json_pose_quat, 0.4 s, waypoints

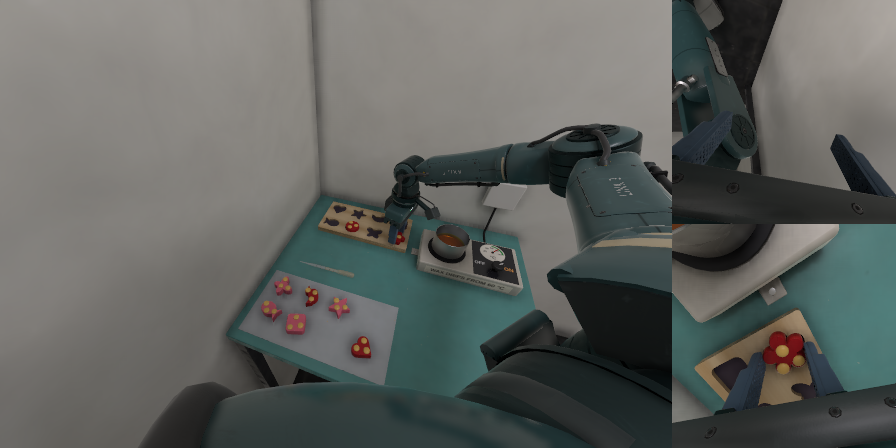R 482 -425 830, -1 0 -100, -44 90 0, 44. L 42 291 546, 58 -4 -81, 51 79 33, 110. Base. Head -27 43. Camera 104 -37 1341, 66 -33 -68, -45 -89 0
{"right": {"position": [0.482, -0.425, 0.830], "rotation": [0.003, 0.225, -0.974, 0.002], "gripper": 0.044}, "left": {"position": [0.042, 0.291, 0.546], "rotation": [0.295, 0.312, 0.899, 0.082], "gripper": 0.110}, "base": [0.000, 0.000, 0.000], "head": [-0.465, 0.743]}

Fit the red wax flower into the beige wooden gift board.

{"right": {"gripper": 0.054}, "head": [-0.463, 0.740]}
